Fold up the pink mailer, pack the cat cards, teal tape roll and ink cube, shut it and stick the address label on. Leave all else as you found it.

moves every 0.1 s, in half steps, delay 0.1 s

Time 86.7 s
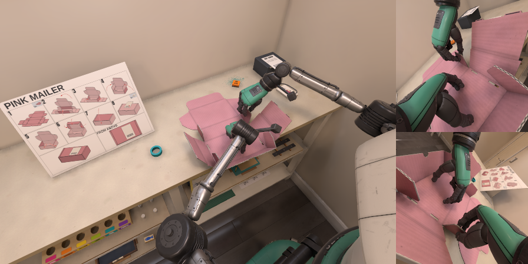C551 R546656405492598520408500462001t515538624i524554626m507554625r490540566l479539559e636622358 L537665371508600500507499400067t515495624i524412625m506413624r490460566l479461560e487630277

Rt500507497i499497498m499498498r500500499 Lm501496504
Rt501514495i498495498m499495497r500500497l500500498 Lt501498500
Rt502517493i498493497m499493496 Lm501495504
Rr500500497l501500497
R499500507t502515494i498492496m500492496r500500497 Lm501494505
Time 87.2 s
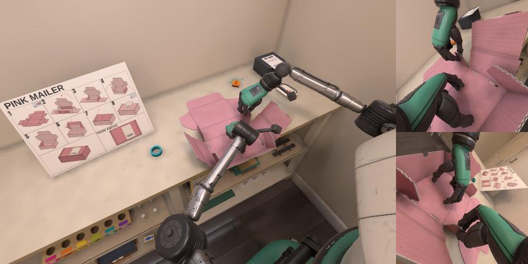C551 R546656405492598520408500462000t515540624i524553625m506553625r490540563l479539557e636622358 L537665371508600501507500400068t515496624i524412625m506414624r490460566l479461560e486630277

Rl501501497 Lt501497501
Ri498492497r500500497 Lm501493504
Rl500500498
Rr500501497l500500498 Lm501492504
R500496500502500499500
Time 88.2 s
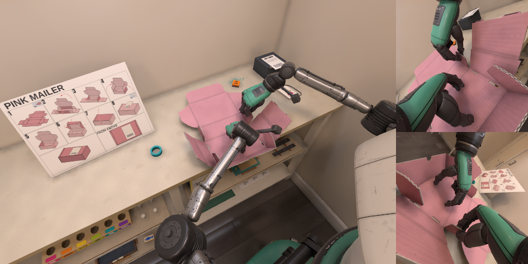C551 R548653401490596525408500462000t515540624i523553625m507553625r490541557l478541552e643621357 L537664371508600501507501400067t515495625i524412625m506414625r490460566l479461560e486630277

R512494467509500504500
R514500466506500504500 Lt501496500
R514506466506500504500 Lm501488502
R513512469506500504500
R514518470506500504500 Lm501488502
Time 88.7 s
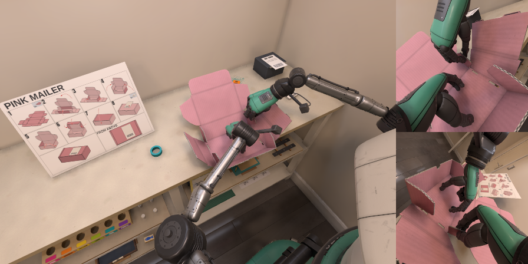C551 R551652393486593533407500462000t514539624i523552625m507553624r490543556l478542551e653620353 L537664370508600501507501400067t515495624i524412625m506413625r490460566l479461560e486630277

R514524470505500502500 Lm501488503
R513528473504500500500t504516493i499494497
R511532477504500500500 Lm501488503
R509530482503500501500t506517494m499494498
Lm501487503
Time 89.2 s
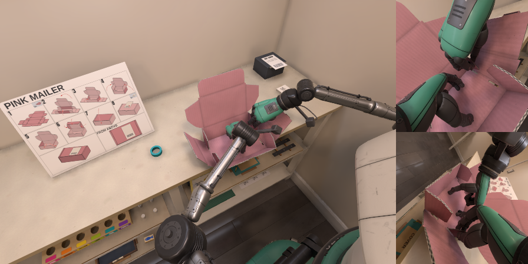C551 R554656386484590540407500462000t513539624i523552624m507552624r490543556l478542551e661619349 L537665370508600501507500400067t515494624i524412625m506412625r490460566l479461560e486630277

hold
hold
hold
L502512495t501495500i500503500m500497502e496494502
L502486490489502496500t500490500i500509500m500507501e492484502
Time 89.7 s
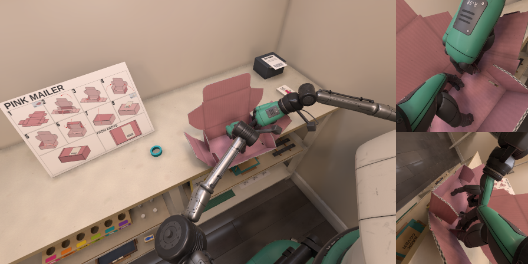C551 R554657385483590540407500462000t513539624i524552625m506553625r490543556l478542551e661619349 L538664370508600500507500400066t515492624i524412625m506410625r490460566l479461560e486629277

L496464487492510497500t500488500i500512500m500512500
L487450484496522497500t500489500i500512500m500511499
Rt507516494i498494498m499492497 L476460479498532501500t500490500i499512500m500510499
L469472478500538500500t500491500i499510500m500512500
L466480477500540500500t500498500i500505500m500511500
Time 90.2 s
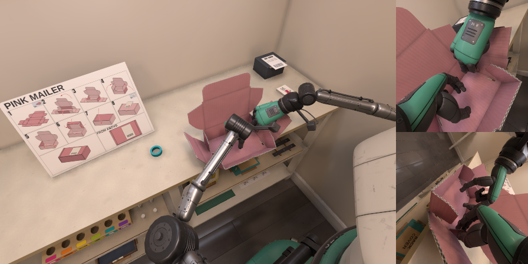C551 R554657386483590540407500462000t513540624i523552625m506553625r490543556l478542551e661618349 L534655365507600496486497401032t515476624i523431625m506427625r490460566l479461560e480625274

L466480477500540500500t500498500i500503500m500505500
L468480476498540501500t500499500i500502500
L469480478500540500500t500491498i499505499m500503498r500500498l500500498
L467480479501540502500t499500500i500501500m500501500r499500500l500500499
L466482477501540502500t500495499i500502499m500503499r500500499
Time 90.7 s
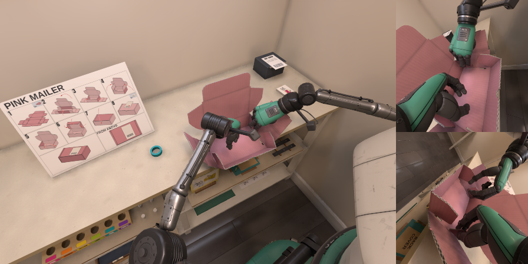C551 R554657386483590540407500462000t513539624i523552625m506553625r490543556l478542551e661618349 L525650358505600494452497412020t515470623i523436625m506434624r490460565l479461559e475623268

L466480477498540501500t500502501i501498501m500500501r500500501l500500501
L466482477498542501500
L466482477501542502500
L468484476501540502500
L470484475499540503500
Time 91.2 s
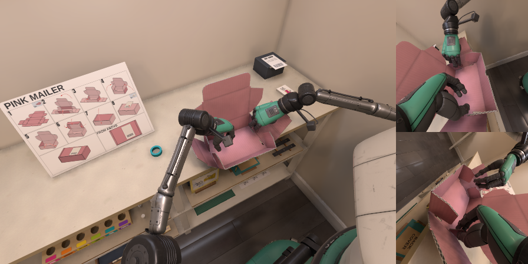C551 R554657386483590540407500462000t513539624i523552625m506553625r490543556l478542551e661618349 L516645352501600494423497436023t515472624i524434626m506434625r490460566l478461560e472621266

Rt508517493 L470488475498538501500
L481494485500524500500
L493500495500510500500
hold
hold
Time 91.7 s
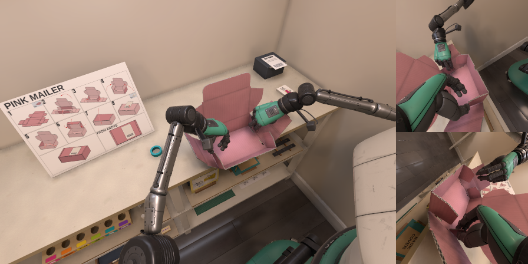C551 R554657386483590540407500462000t514540624i523552625m506553625r490543556l478542551e661618349 L512643348500600494413497451023t515472624i524434626m506434625r490460566l478461560e472620266

hold
hold
hold
L499502503
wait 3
R501516502t508518493i499493497m500491496 L499522498499500494500t500498500i500503500m500501500
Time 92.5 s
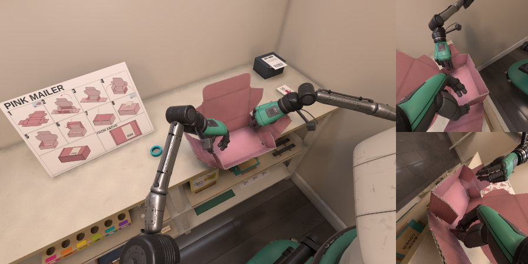C551 R554657386483590540407500462000t514540624i523552625m506553625r490543556l478542551e661618349 L512643349500600494413497451023t515472624i524434626m506434625r490460566l478461560e472620266

R501520502t509519492i498492497m500491495 L496544497500500487500t500493499i499505499m500503499r500500499l500500499e496522484
Rm499491495 L495556498501500484500t500498500i500503499m500502500r499500500l501500500
R502516504t508519492 L496552500502498486500t500496499i500503499m500502499
L498534501500500491500t500501500i500499500m500501500r500500501
hold
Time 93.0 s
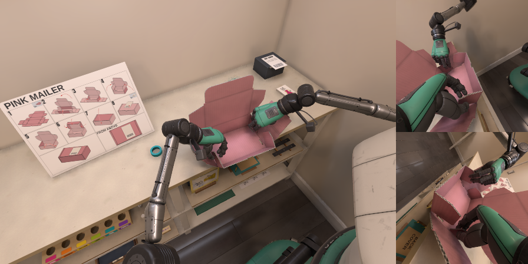C551 R554658386483590540407500462000t515540624i523552625m506553624r490543556l478542551e661619349 L512654348511599494413507451014t515467624i524439625m506437625r490460566l479461559e472627262

L500500500
Lt500499500i500502500m500502500
Lt500497500i500504500m500504500
Li500504500
Lt500497500i500504500m500504500
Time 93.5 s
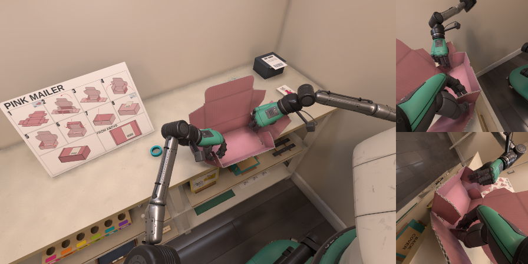C551 R554658386483590540407500462000t515540624i523552625m506553624r490543556l478542551e661619349 L512654348511599494413507451011t515466624i524441625m506440625r490460566l479461560e472627262

Lt500497500i500504500m500504500
Lt500497500i500504500m500504500
Lt500497500i500505500m500504500
Rt507519492m500492497 Lt500497500i500505500m500504500
Lt500497500i500504500m500504500
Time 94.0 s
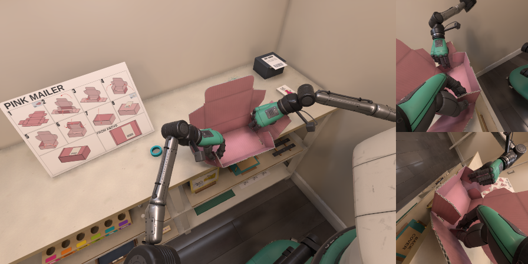C551 R554658386483590540407500462000t515540624i523552625m506553624r490543556l478542551e661619349 L512654348511599494413507451001t515463624i524447626m506446625r490460566l479461560e472627262

Lt500497499i499501499m500501499r500500499
Lt501489496i498504498m500503498r500500497l500500498
Lt502482493i498507496m499506496l500500497
Lt502482493i498509496m499508496r500500497
R503512501 Li498509496m499509496r500500497l501499497
Lt502483493r500500497
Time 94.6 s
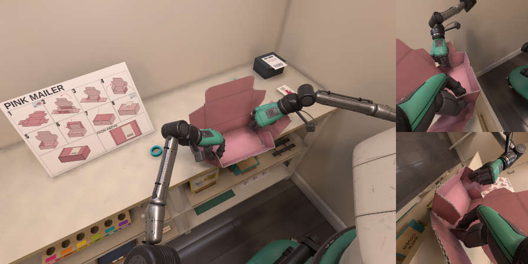C551 R554658386483590540407499462000t515540624i523553625m507553624r490543556l478542551e661619349 L512654348511599494413507451000t515460624i523448625m506447625r490460563l479461557e472627262

Lm500508496r500500497l501499498
L499502503501498497500r500500497l500500498
L496506509504498489500
L492510515508498480500r500499497l500500498
L489514519510498475500
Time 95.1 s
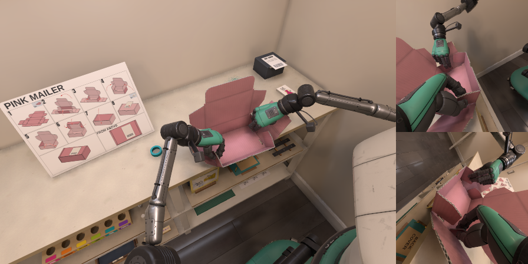C551 R554659386483590540407500462000t515540624i523553625m507553624r490543556l478542551e661619349 L511655349516599496414512451000t515460623i523448625m506447625r490460559l479460553e473629262

L489518519510498475500
L490524516508498476500m499509495r499499499l500499499
L492526515507500479500
L494528514504500487500m499511494r500499499l500499499
L498528514499500494500t501486495i498510496r500498499l500499499
